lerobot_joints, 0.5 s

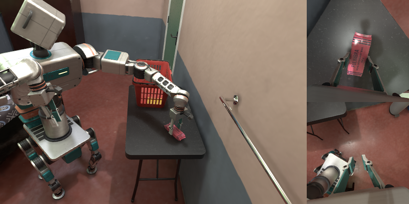R joints 123 36 -79 130 -110 112 15, 426 -120 263, 18 10 -98, 69 -72 6, 30. L joints 101 34 -98 41 -115 99 -37, 752 460 35, 1 1 -100, -24 -97 -1, 55. Torso joints 185. Camera 1175 -363 896, -49 65 -58, 75 65 9
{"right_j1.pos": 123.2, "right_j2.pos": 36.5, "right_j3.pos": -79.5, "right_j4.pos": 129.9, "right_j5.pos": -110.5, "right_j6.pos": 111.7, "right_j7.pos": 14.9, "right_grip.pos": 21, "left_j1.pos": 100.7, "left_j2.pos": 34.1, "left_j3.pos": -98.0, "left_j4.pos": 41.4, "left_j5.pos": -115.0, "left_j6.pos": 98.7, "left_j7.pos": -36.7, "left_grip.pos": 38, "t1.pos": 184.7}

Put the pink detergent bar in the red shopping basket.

{"right_j1.pos": 123.1, "right_j2.pos": 36.5, "right_j3.pos": -79.5, "right_j4.pos": 130.0, "right_j5.pos": -110.5, "right_j6.pos": 111.6, "right_j7.pos": 14.9, "right_grip.pos": 21, "left_j1.pos": 111.5, "left_j2.pos": 50.0, "left_j3.pos": -99.5, "left_j4.pos": 74.8, "left_j5.pos": -118.5, "left_j6.pos": 107.4, "left_j7.pos": -23.5, "left_grip.pos": 33, "t1.pos": 185.2}
